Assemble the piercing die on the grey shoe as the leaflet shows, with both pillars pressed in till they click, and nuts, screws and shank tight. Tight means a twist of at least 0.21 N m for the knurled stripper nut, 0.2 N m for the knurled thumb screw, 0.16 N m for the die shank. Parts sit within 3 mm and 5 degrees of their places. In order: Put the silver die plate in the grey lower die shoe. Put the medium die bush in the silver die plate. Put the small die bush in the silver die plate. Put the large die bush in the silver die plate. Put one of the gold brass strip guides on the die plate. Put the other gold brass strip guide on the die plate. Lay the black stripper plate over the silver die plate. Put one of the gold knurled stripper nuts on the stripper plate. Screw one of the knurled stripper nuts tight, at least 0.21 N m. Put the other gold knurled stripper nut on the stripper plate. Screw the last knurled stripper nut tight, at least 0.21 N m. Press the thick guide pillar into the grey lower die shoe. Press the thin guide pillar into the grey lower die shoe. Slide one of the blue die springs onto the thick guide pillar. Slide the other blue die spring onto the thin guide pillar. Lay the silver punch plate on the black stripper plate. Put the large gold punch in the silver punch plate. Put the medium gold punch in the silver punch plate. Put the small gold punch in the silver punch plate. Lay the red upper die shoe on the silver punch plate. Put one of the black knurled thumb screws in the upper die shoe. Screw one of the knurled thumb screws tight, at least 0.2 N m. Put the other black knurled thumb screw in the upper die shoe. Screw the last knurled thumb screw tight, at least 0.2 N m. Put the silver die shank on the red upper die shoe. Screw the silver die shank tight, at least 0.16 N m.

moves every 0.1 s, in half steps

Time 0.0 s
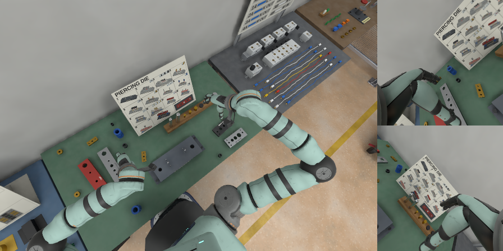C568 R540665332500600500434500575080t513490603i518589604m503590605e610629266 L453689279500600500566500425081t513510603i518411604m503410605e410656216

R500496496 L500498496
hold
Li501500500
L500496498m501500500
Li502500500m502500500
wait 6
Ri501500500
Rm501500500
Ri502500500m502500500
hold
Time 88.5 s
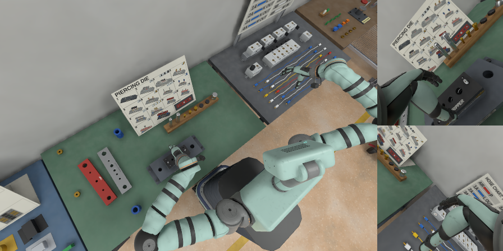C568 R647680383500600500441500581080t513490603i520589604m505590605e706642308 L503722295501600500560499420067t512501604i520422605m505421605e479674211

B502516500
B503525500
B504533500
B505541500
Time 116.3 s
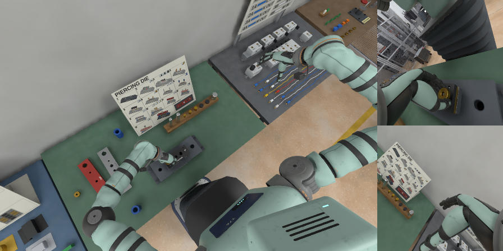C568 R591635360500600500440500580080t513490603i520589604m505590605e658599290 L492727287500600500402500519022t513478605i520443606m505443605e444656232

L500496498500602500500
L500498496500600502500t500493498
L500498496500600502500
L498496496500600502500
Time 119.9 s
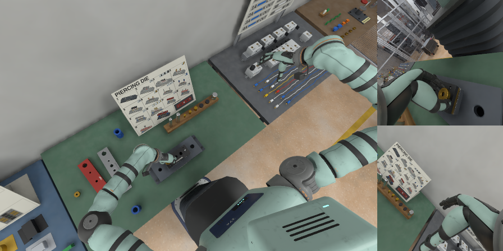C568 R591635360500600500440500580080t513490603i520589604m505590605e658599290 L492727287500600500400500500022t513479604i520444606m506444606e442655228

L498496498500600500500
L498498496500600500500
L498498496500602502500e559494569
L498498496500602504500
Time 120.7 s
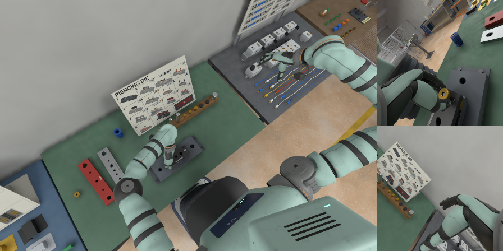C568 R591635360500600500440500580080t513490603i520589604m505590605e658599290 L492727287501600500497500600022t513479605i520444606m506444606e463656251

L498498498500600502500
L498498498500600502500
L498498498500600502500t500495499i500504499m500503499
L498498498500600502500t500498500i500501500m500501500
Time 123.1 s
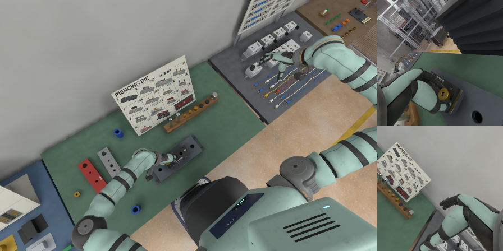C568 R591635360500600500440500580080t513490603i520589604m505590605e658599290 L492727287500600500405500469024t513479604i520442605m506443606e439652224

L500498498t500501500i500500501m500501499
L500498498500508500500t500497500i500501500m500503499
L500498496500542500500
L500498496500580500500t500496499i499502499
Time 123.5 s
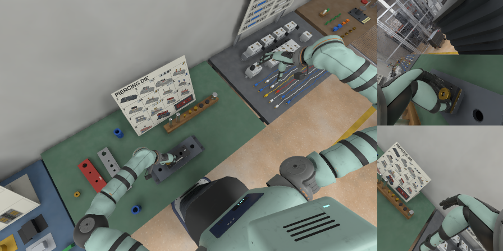C568 R591635360500600500440500580080t513490603i520589604m505590605e658599290 L492727287499600500402499482024t513479604i520443606m505443605e440654225

L500498498500598500500t500496499
L500498500500600500500e549506570
L500498498500602500500i500503499m500503499
L500498496500602502500t499496499
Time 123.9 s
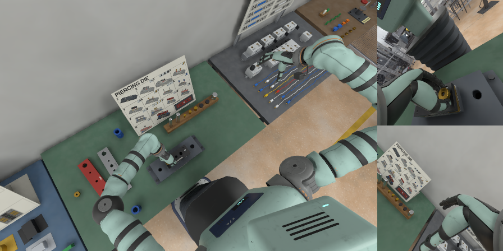C568 R591635360500600500440500580080t513490603i520589604m505590605e658599290 L492727287501600500416500554023t513479604i520442605m505444605e450656239

L498496496500600502500t499495499m500503499
L498496498500600502500
L498498498500602502500e554490546
L498496498500602504500
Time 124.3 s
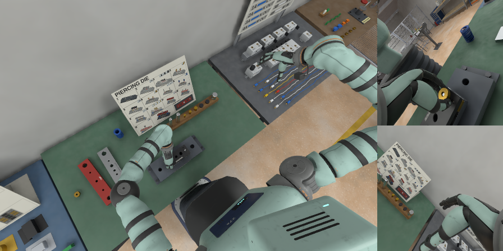C568 R591635360500600500440500580080t513490603i520589604m505590605e658599290 L492727287501600500478500597022t513478604i520443605m505444605e461656250

L498496498500600504500
L498498498500600502500
L498498498500600502500
L498498498500600502500t500497499m500503499
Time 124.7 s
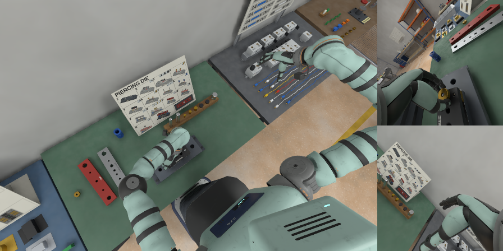C568 R591635360500600500440500580080t513490603i520589604m505590605e658599290 L492727287500600500552500585022t512478604i520443605m505444605e466656253

L498498498500600500500t500499500i500501500m500501500
L500498498500584500500t501500500i500499500m500499500
L500498496500514500500t500501500i500498500m500498500
L500498496502438500500t500502500i500497500m500498500
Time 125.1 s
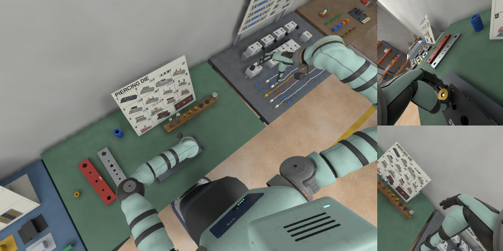C568 R591635360500600500440500580080t513490603i520589604m505590605e658599290 L492727287500600500586500551025t513480604i520443605m505443605e464658251

L500496498502404500500t500502500i500496500m500497500
L500496498500398500500t500502500m500497500
L500496498500398500500m500496500
L498496496500398500500i500499500
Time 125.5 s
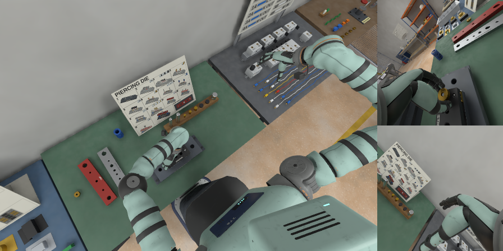C568 R591635360500600500440500580080t513490603i520589604m505590605e658599290 L492727287499600500529500596031t512482604i520439605m505439605e466654253

L498498496502398498500t500501500i500499500
L500498496502400498500
L500496496500400500500
L500498496500400498500
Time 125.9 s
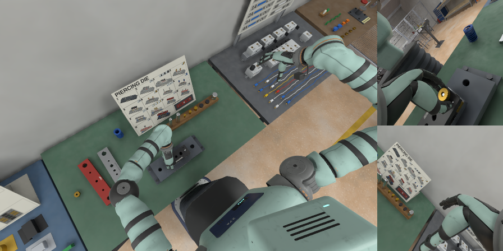C568 R591635360500600500440500580080t513490603i520589604m505590605e658599290 L492727287499600500454499589033t512483604i520438605m505437606e459655248

L500498498502400498500
L500498496502400500500
L500498496502398498500
L498498496502398498500t500497500i500502500m500503499e447494432
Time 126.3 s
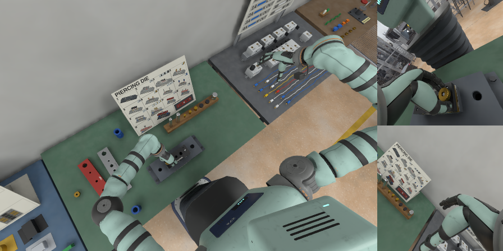C568 R591635360500600500440500580080t513490603i520589604m505590605e658599290 L492727287499600500405499532033t512483604i520438605m505437606e447656235

L498498496502400498500t500495500i500504500m500506499
L500496496502406498500m500505500
L502494496502442498500t500496500i500504500m500504500
Lt500496500i500499500m500499500
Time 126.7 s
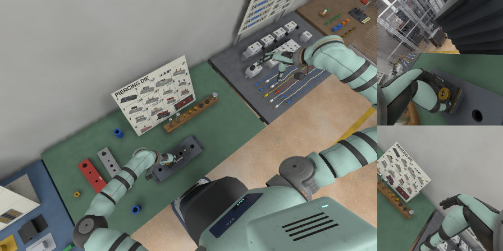C568 R591635360500600500440500580080t513490603i520589604m505590605e658599290 L492727287499600500405499470025t512479604i520442605m505442605e439653224

Lt501498499i499500500m500501499
L500498498500500498500t501495499i499501500m500502499
hold
Li500502500
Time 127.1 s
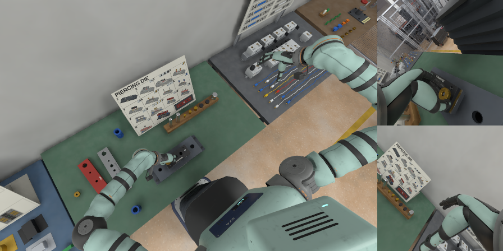C568 R591635360500600500440500580080t513490603i520589604m505590605e658599290 L491727287500600500405500469024t512478604i519442605m505443605e439653223

L502498496502508500500t501495499m500502500
L500498496500542502500i500502500
L500498498500580502500e532516550
L500498498500598500500t500495499i500503499m500503499
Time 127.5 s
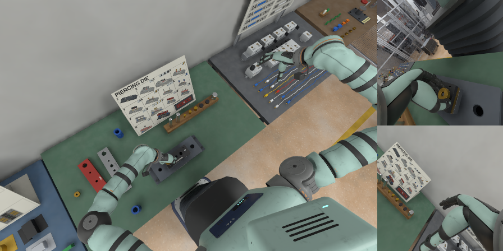C568 R591635360500600500440500580080t513490603i520589604m505590605e658599290 L491727287499600500400499500023t513478604i520442605m505443605e442655228

L502496500500600500500
L500498498498600500500
L500498498498602502500e561492571
L500496498500602502500
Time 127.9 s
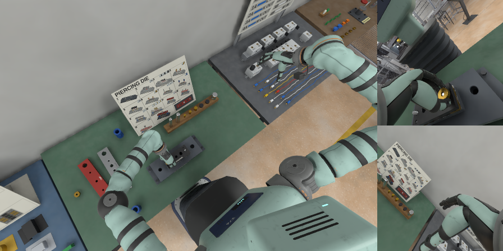C568 R591635360500600500440500580080t513490603i520589604m505590605e658599290 L492727287500600500428500569022t514478604i520443605m505443605e453656243

L500496498500600502500
L500496498500600502500
L498498496500602502500
L498498496500602502500
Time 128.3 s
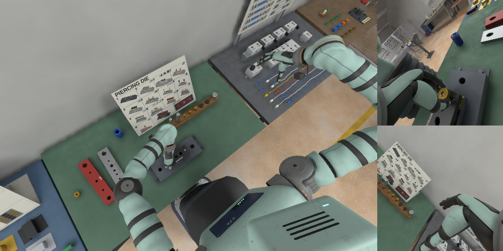C568 R591635360500600500440500580080t513490603i520589604m505590605e658599290 L492727287501600500496500600022t513478604i520443605m505443605e463656251

L500496498500602502500
L498496496500600502500
L498498496500600502500t499496499i500501500
L498498498500600500500t500499500m500501500
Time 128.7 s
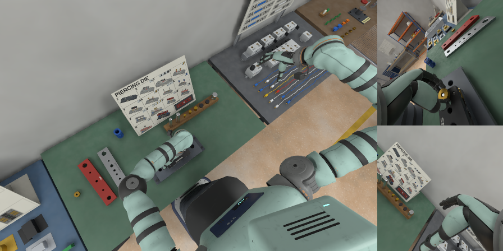C568 R591635360500600500440500580080t513490603i520589604m505590605e658599290 L492727287500600500567500574022t513478604i520443605m505443605e465657252

L500498498500586500500t501500500i500499500m500499500
L500498496502514500500t500501500i500498500m500498500
L498498496502438500500t500502500i500497500m500498500
L500498498500404500500t499502500i500496500m500497500
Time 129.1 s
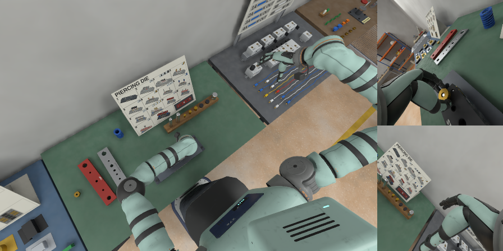C568 R591635360500600500440500580080t513490603i520589604m505590605e658599290 L492727287500600500577500564027t513481604i520442605m505442605e465658252

L500496500500398500500i500498500
L500496498500398500500t500502500m500498500
L500496496500398500500i500499500
L498496496502398500500m501499500
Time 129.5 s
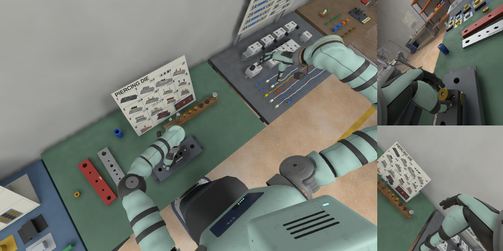C568 R591635360500600500440500580080t513490603i520589604m505590605e658599290 L492727287499600500510500599031t513482604i520439605m505439605e465655253

L498496496502400500500
L500498496500400498500
L500498496500398498500m500499500
L500498498502398498500
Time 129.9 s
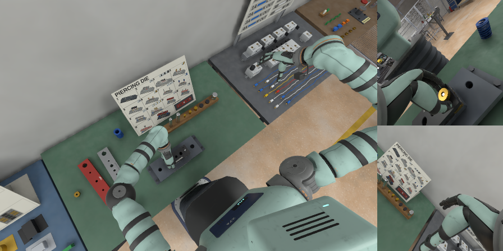C568 R591635360500600500440500580080t513490603i520589604m505590605e658599290 L492727287499600500438500579032t513483604i520439605m506438605e456656245

L500498498502398498500e443502440
L500498496502398498500
L498496496502400500500t500497500i500501500m500502500
L498496496502400500500t500495500i500504500m500505500
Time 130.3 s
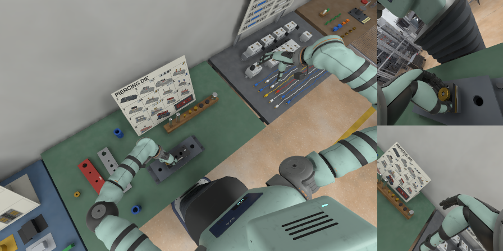C568 R591635360500600500440500580080t513490603i520589604m505590605e658599290 L491727287498600500401498514032t513483604i520439605m505438605e444656231

L500498496502406498500e464480446
L502496496502442496500t500496500i500504500m500505500
L502496496502480496500t500496500i500499500m500505500
Lt500499500i500499500m500501500
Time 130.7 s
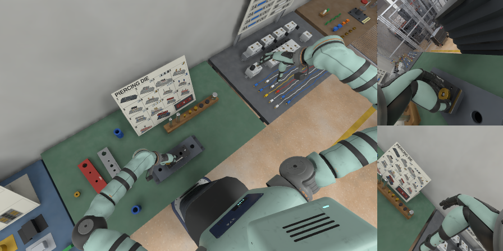C568 R591635360500600500440500580080t513490603i520589604m505590605e658599290 L492727287500600500405500469024t512479605i520442605m505443605e439653224

Lt501494499i500501500m500501499
L500498498500508500500t501494498m500501499
L500498498500542502500t501493498i500503500m500503499
L500498496500580502500
